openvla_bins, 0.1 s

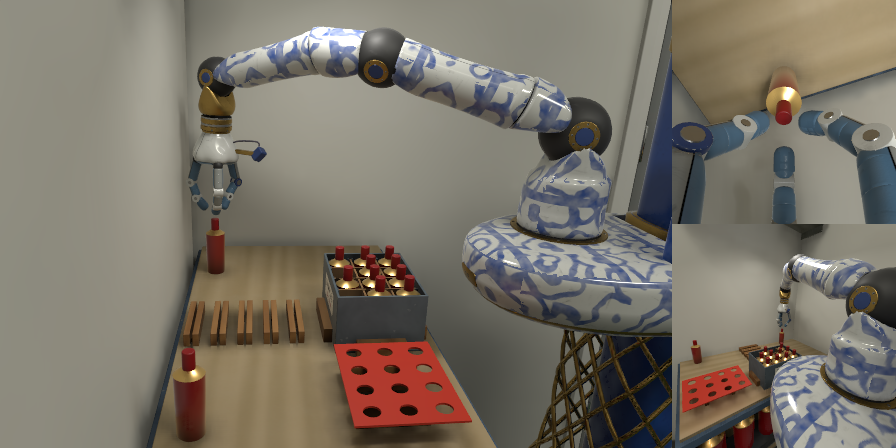R -245 -39 1157, -9 94 32, -67 18 -72, 27, tips 0 -22 147, 19 11 146, -19 11 147. Base. Camera 485, 4 -95 -31

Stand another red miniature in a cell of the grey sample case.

128 133 130 128 128 128 47 128 128 128 128 128 128 129 127 129 128 128 128
